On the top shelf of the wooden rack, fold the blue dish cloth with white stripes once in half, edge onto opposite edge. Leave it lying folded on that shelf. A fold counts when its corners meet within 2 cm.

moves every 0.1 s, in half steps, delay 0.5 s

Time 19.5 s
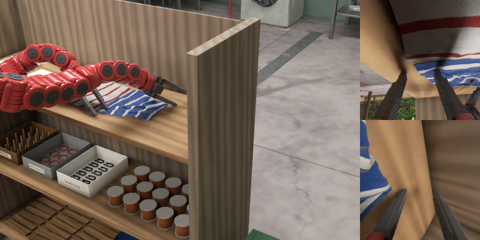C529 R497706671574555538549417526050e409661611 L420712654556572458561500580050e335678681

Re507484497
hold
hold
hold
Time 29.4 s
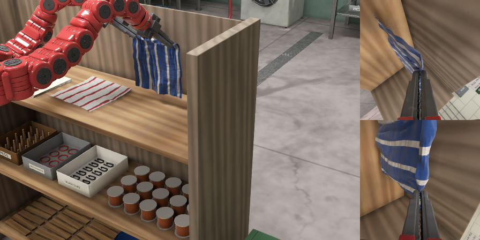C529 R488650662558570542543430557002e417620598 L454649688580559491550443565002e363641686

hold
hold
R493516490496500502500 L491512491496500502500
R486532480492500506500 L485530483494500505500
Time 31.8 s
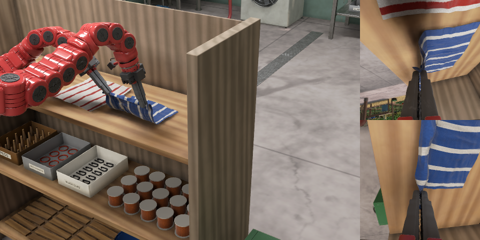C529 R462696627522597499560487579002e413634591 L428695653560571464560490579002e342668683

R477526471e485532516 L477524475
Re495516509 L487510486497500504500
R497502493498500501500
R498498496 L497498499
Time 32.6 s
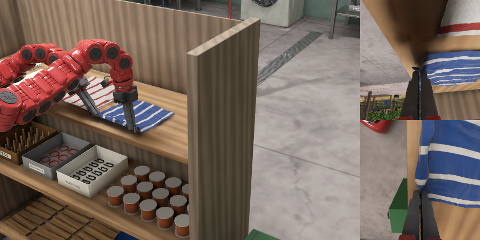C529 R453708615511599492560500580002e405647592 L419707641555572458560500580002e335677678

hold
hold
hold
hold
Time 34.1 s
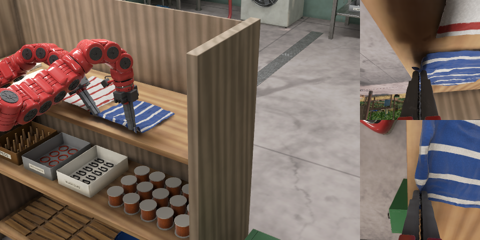C529 R454706616511599492560499580002e406647594 L420705642555572458560500580002e336675679

R560468576525502473500 L555468576495498504500
R560502576527502472500 L557502575495498504500
R555528571527500472500 L552530568496498506500
R545542558522502476500 L542542557
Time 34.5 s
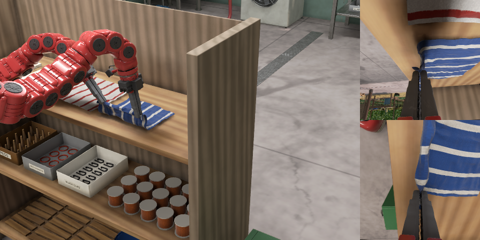C529 R461697625518598499560489579002e410642597 L427696652554571456561503579002e345670683

R535544547518500483500 L533546546499498503500
R527540538516500486500 L525542539501498502500
R524538533512500488500 L521542535
R522538527510500489500 L517540527501498502500
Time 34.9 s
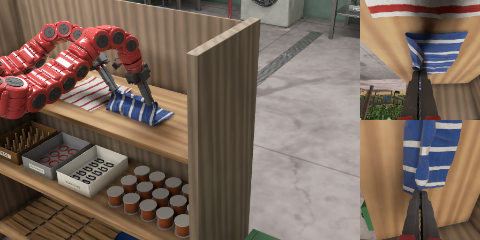C529 R471696639533594513558469576002e411643598 L437695665552571452561508579002e357665685

R520532524509502491500 L515536524
R513518514 L509522515
R504508505503500496500
L496502502
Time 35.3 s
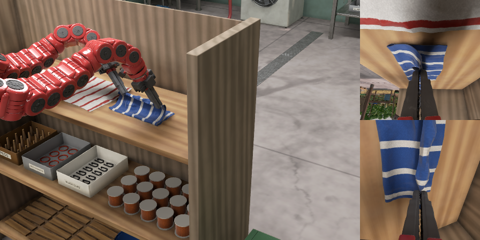C529 R477704646541589521555458572002e411650599 L443703672551571452561510579002e364665685

hold
hold
R499498498500500500515 L497498499501500502515
hold
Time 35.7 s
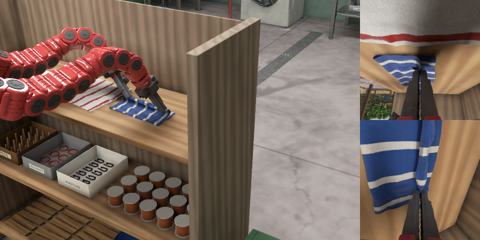C529 R480709650544587524554454570002e412653600 L445707676551571452560511579002e367665684

hold
hold
hold
hold
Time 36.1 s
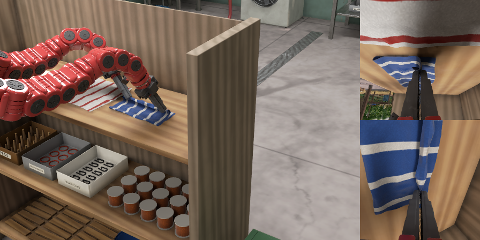C529 R479709650544587524553453571002e412653600 L445708676551571452560510579002e367665684

hold
hold
R507496506501504493500 L506500508505500496500
R518496514500506487500 L514504520509500491500
R525496521500508482500 L520508528513500490500
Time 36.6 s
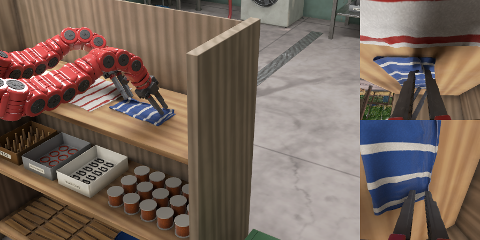C529 R480709650544587524553453571017e412653600 L445708676551572452560511579017e367665684

R528498522502508481500 L522508532515500489500
R532496516502508481500 L517508532515500489500
R531496510501506484500 L512506530513500490500
R530498497501504488500 L502504523
R526498490 L493502519
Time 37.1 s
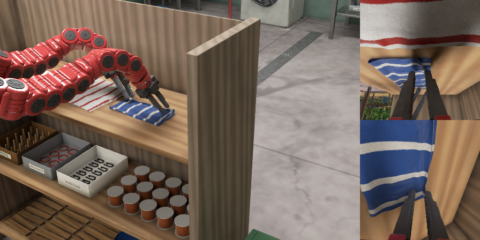C529 R482709652550584523552450569017e411653602 L447709679553572455560505580017e368665684

R525500484 L487498515
R522496481 L486494513
R511476486e522472490 L487476510
R502452490500500500500 L489458505
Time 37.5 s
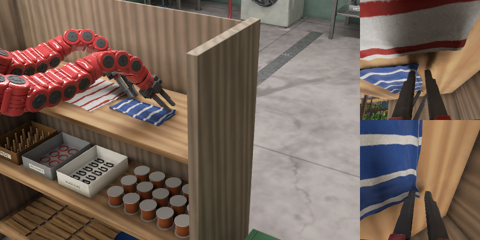C529 R488709655558578521550445567017e411654605 L450711684557572460561496579017e368665685

R500430491 L496442497
R506422489 L505442491
R512426492 L512452488
R514442491 L515464489
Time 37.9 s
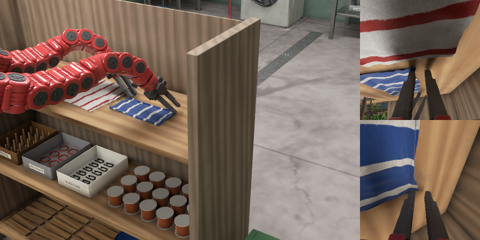C529 R492708652559578521550444566017e414652603 L448710687558572461560495579017e367665686

R508468494 L511480490
hold
R497492499
hold
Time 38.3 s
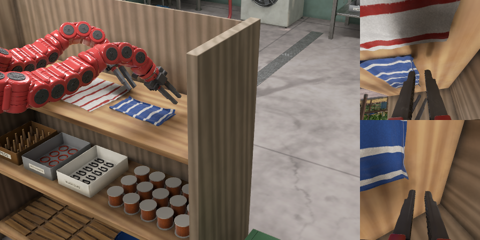C529 R493696651559578521550444566017e416645602 L448701686558572461560495580017e367661687

hold
R495510503504496505500
R490526507510490511500
R483546510514484520500
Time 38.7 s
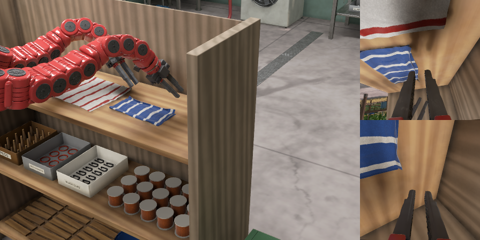C529 R495692651559578521550444566017e417642602 L450699686558572461560495579017e369659687

R479554512517480523500
R481552511516482521500
R485546509515486517500
R490536507510490511500
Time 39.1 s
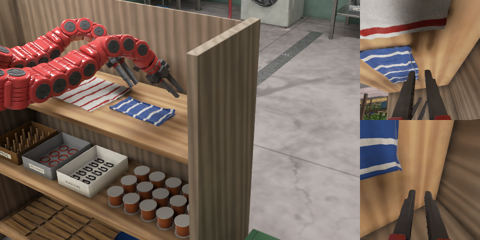C529 R494694651556579524550444566017e418642601 L450699686558572460560495579017e369659687

R494532505505494506500 L497496499
R497528504
R499524503
R498516501
